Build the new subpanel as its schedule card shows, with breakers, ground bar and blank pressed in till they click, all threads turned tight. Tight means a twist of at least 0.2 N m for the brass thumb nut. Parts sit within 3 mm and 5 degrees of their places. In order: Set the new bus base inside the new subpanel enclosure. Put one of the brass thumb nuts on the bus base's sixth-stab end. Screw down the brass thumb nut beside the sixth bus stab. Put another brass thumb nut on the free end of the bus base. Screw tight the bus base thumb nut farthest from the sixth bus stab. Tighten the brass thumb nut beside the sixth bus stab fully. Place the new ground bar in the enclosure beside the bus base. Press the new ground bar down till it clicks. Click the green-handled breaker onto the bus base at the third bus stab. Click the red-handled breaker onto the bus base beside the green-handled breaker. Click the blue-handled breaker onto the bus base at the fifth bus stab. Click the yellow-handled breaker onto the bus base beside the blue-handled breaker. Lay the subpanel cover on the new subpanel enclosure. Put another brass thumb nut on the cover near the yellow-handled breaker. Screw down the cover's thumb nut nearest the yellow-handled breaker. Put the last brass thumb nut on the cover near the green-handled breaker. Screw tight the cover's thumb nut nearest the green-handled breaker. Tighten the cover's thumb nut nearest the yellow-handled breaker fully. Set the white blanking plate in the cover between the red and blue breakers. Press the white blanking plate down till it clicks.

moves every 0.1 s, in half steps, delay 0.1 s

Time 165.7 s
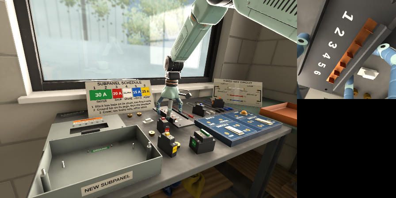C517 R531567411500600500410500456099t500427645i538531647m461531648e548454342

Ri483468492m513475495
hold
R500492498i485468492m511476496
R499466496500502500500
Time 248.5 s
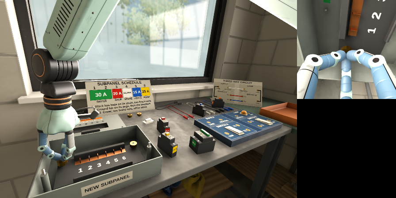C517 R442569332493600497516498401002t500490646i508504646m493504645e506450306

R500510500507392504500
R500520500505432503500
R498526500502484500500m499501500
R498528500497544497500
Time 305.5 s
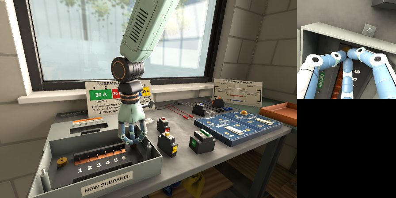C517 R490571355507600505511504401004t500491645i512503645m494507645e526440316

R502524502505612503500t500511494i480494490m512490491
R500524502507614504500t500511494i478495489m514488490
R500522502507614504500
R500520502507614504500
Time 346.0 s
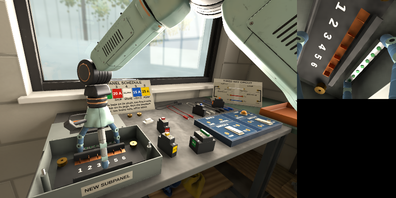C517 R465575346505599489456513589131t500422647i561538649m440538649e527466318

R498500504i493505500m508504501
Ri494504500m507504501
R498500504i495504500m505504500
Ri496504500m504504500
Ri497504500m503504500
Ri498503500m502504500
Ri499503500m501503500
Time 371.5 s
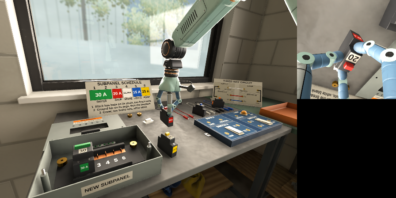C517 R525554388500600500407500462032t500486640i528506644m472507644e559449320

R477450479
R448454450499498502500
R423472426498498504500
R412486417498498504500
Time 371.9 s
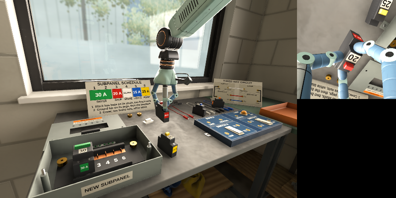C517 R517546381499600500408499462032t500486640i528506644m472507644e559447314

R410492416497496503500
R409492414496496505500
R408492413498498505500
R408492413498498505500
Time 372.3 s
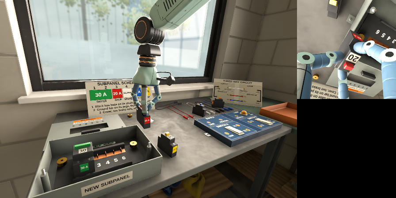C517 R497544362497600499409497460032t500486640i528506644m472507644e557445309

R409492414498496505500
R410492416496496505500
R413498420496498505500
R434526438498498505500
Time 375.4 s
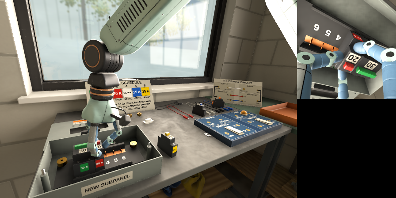C517 R468563335491600496410490457032t500486640i528506644m472507644e540452309

hold
R502500501t500497501i481493493m519493493
R502502501t500486504i494500498m507500498
R502502501t500474506i508509502m492508502
R502500501t500474505i513512502m487512502
R500484500i514513502m486513502
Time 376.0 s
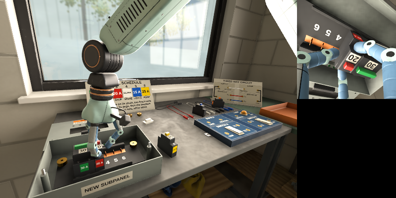C517 R468563335491600496410491457043t500472644i529508644m470508644e540452309

R500466500i511513501m489512501
R500456500i502508500m499507500
R500456500t500499500i498503500m503503500
R500474500m503500500
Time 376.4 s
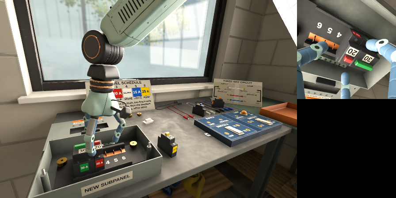C517 R468557336491600496410490457078t500456646i542523646m458523646e542450307

R500492500
hold
Ri499499500
R504500502500502500500t500503500i497498500m503498500
R519500517502514501500t500506499i493496499m507496499
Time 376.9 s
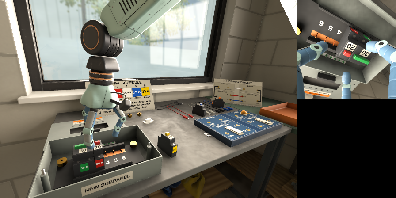C517 R468554336491600496410491457075t500455646i540523646m460523646e544449307

R538500537505528502500t500502500i498498500m503498500
R562498558509544504500t500508499i490494498m510494498
R581498573511558505500t500499501i501501501m499501501
R588498579512564508500
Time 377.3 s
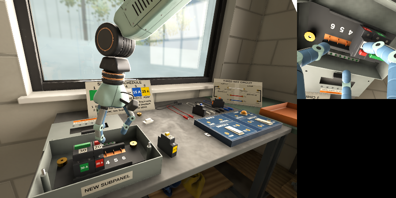C517 R476554343489599502403490476063t500460646i534519646m466520646e549447306

R587498580513564510500
R589500581511564514500t500498500i502501500
R587500580509564515500
R588498583507564514500
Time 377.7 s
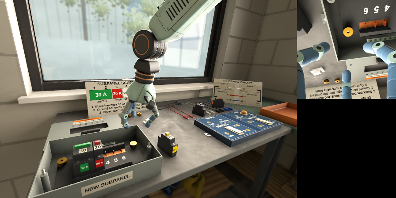C517 R495553361485598516404482522067t500458647i536521647m464521647e560443304

R590498584504562515500
R588500583500562515500
R588498583498562514500
R587498585495560515500
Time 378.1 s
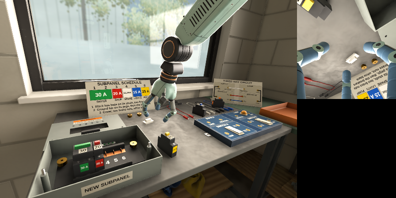C517 R515553379483595525428471563068t500458647i536521647m464521647e564442305

R587498585492560514500
R586500582488560512500
R587500585486562511500
R587498585483562508500
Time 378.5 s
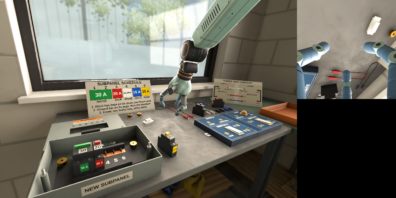C517 R534552398485595526467470589068t500458647i536521647m464521647e566444312

R587498585482562505500
R586498587481562503500
R586498587479562502500
R586498587478564499500
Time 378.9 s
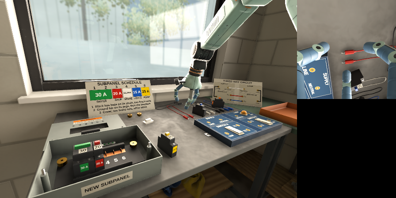C517 R553552416490598519513483598068t500458647i536521647m464521647e568451327

R585500584479562497500
R582500581482560496500
R576498575485556493500
R554498555490542493500
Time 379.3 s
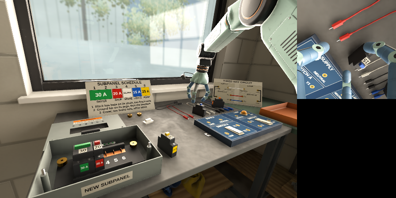C517 R572552434497600505557498582068t500458647i536521647m464521647e574466347

R533500534495526496500
R513500515
R505498504501502498500
hold
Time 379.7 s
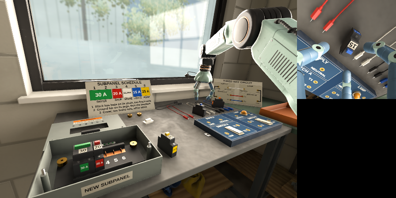C517 R581552442500600500573500568068t500458647i536521647m464521647e577476356

R497500501500500500500
hold
R500504500
R499530493
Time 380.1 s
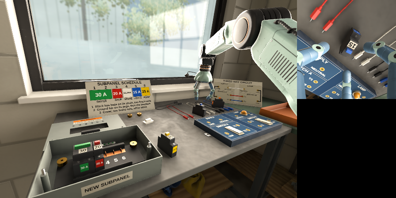C517 R581552442501600500573500568068t500458647i536521647m464521647e577476356

R496556489
R497564492500502500500
R499556497
R500534500
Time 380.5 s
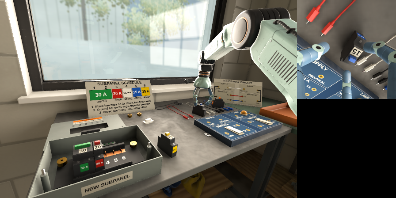C517 R580561441501600500574500568068t500458647i536521647m464521647e577477356

hold
hold
Rt500506500i495497500m505497500
Rt500512500i490494500m510493500
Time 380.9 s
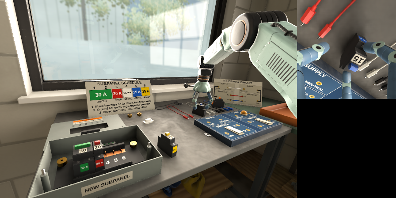C517 R580566441501600500574500567067t500458647i536521646m464521647e577478357

Rt500512500i490494500m511493500
Rm507496500
Rt500503498i494497498m507497497
Rt500509496i484492494m516492493
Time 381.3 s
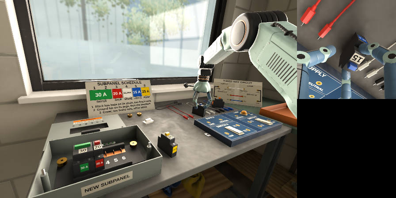C517 R580566441501600500574499567048t500471647i530516647m471516647e577478357

Rt500516493i475487488m525487488
Rt500515493i474488487m526488487
Rt500508496m525491488
Rt500501499i475494489m525494489
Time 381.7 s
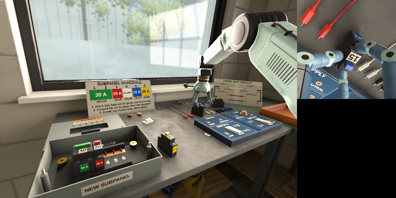C517 R580566441501600500574500567032t500486639i528507644m472507644e577478357

R500496500t500500501i475495490
R500482500m525496490
R500464500t500501500
R500450500
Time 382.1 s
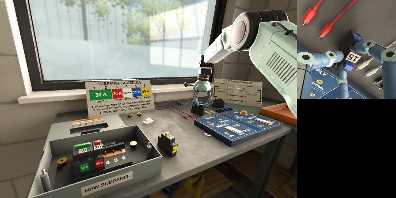C517 R580563441501600500574500567032t500486640i528507644m472506644e577478357

R501446498
R500464500
R500486500
hold
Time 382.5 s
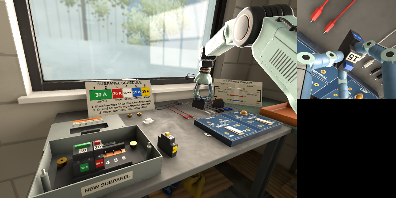C517 R580554441501600500574499567032t500486640i528507644m472506644e577475355

hold
R491472490500492500500i475496490
R477448477500480500500
R450452451499460502500
R425476427498440504500
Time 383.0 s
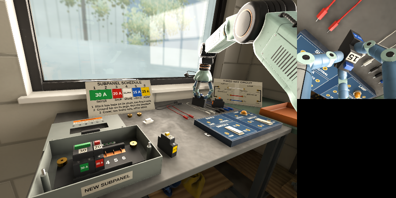C517 R578549438501600500569499572032t500486640i528507644m472506644e576472352

R415488416501430503500
R412492413501428503500
R414494413498428504500
R414496413498428504500
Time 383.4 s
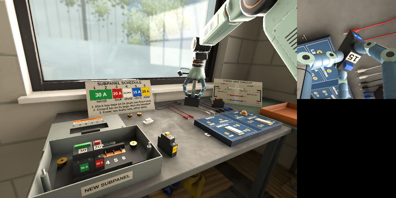C517 R561545421499600501527500596032t500486640i528507644m472506644e569458337

R414496413498430504500
R414494413500430504500
R413494415500428504500
R414494413500428504500m525497490
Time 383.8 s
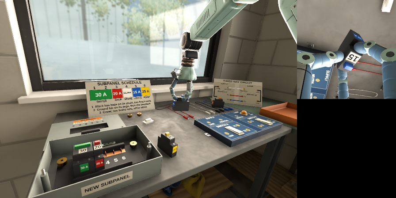C517 R541544402497600499473500596032t500486640i528507644m472506644e564450324

R414496413500428504500t500501499
R413494415500428504500
R413494415502428505500
R413494415502430505500
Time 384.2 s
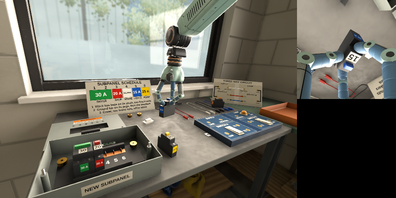C517 R522543383495600498427498568032t500486639i528507644m472506644e562445313

R414496413502430505500
R413496415502430505500
R413494415502428505500
R413494415502428505500
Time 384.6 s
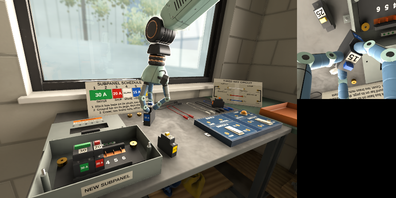C517 R503543365494600498402494520032t500486639i528507644m472506644e560443307

R413496415504430506500
R418502419504432506500
R439528440502450505500
R463554466500470504500
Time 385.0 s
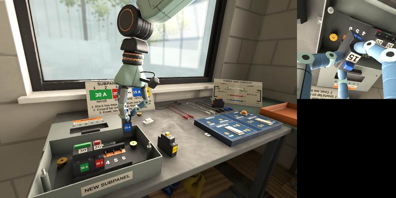C517 R485542346492600497406491468032t500486639i528507644m472506644e556444304

R482564486499488502500
R495558496
R500534500
R502510501m526497490
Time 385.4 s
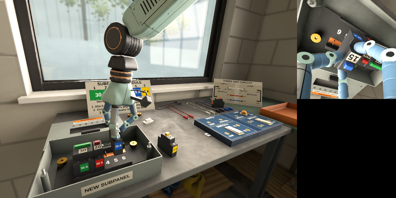C517 R479554341491600496411490455032t500486639i528507644m472506644e550447307

hold
hold
R499514502
R497530501
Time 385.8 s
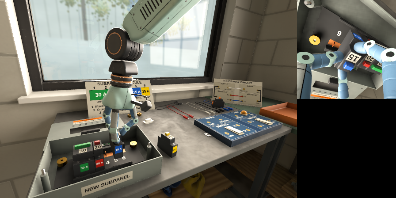C517 R480556341491600496411490455031t500486639i528507644m472506644e550447307

R498536499
R500534500
R502532501
R500530500i475497491
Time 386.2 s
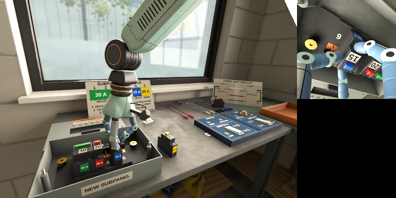C517 R479563341491600496411490455032t500486639i528507644m472507644e547449309

R500538500i475496491m524495490
R503546499t500500501
R503546499
R504544500i476496494m524496493
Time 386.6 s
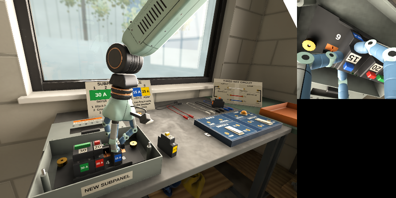C517 R479564341489599496411489455032t500486639i529506641m473506642e546449309

Ri476497495m523496494
Rt500501499
R504540502
R504528502
R504514500
R504500500m523496494
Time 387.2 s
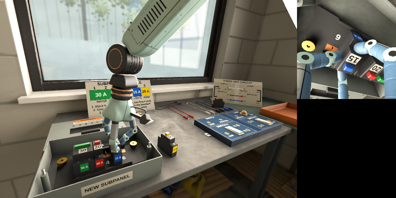C517 R479564341489599496411489455032t500485640i528506641m473506641e546449309

R502492501
R502492501i476495492m525495491
R502494501
Ri475495490
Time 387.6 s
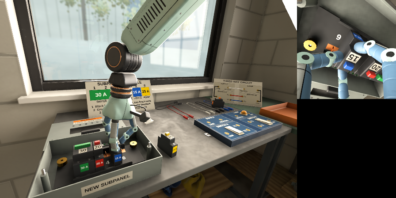C517 R479563341491599496411490455032t500486640i528507644m472507644e546449309

hold
R502496501i477493490m524493490
R502500501t500493503i484497494m516497494
R502502501t500480506i499506500m501506500
R502502501t500472506i510513502m489513502
R500500500t500477504i512514502m487514502
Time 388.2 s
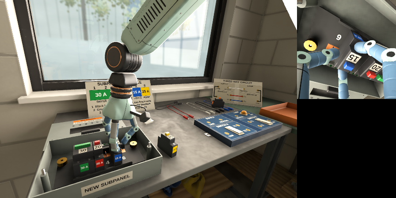C517 R479563341491600496411490455043t500473644i529508644m471508644e546449309

R498484499i512515502m488515502
R500466500i510512501m491512501
R502454501t500499500i502504500m499504500
R501456498i498499500m502499500
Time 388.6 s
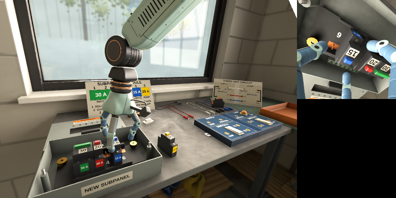C517 R479558341491600496411490455079t500455647i542525647m458525647e548448308

R498474499m503497500
Ri498498500
hold
hold
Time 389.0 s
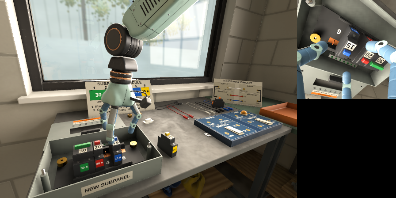C517 R479554341491600496411490455075t500455647i539523647m461523647e550446306

R526498510501498498500
R556498521502494496500t500506499i492495499m508495499
R581496530502490496500t500503500i497498500m503498500
R596494536502488495500t500509499i490494498m511493498
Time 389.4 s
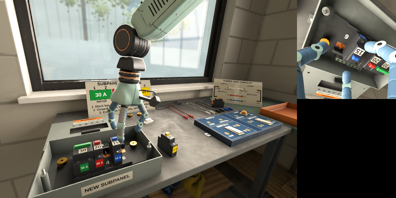C517 R487553344492600497412492452067t500458646i536521646m464521646e553445306

R603494539505488494500t500499500i501501500m498501500
R601496539505488494500
R601496539503488493500m495503501
R597496537503490493500i502501501
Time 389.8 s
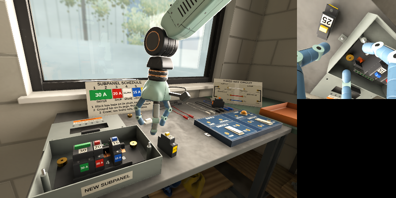C517 R510552353496600499417496444066t500459646i535520646m465520646e563442302

R578496531502492495500
R554496522502494495500
R527498512
hold
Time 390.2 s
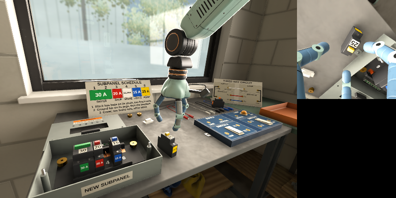C517 R525551358499600500420500440068t500458646i536521647m464521647e568440300

hold
hold
hold
R499530497500498500500
